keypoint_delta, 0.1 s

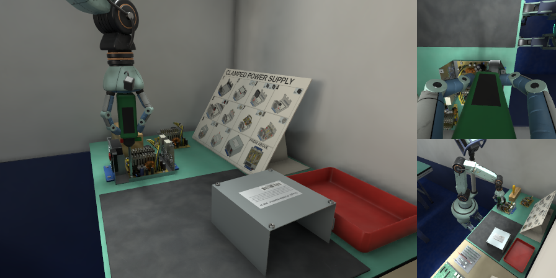R -198 187 651, 3 100 -2, -100 3 9, 40, tips 0 -28 146, 25 16 145, -23 12 145. Base. Camera 330, 0 31 95, 100 -1 0

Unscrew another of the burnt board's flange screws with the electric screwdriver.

R500506500484501501514500498t500530485i466479479m534482477 B500500500
